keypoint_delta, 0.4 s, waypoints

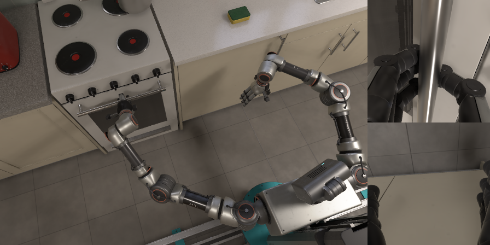R 351 1280 714, 0 100 0, -95 0 -32, 126, tips 0 -75 145, 23 74 147, 0 74 147, -23 74 147. L -337 1155 644, -27 50 82, -16 -86 48, 0, tips 0 4 143, 23 2 142, 0 -8 146, -23 3 142. Base. Camera 1913, -3 91 40, 100 3 0

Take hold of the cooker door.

R499499500 L502502494501500499501500499t500478485i500504498m500515493r500504498 B500500500
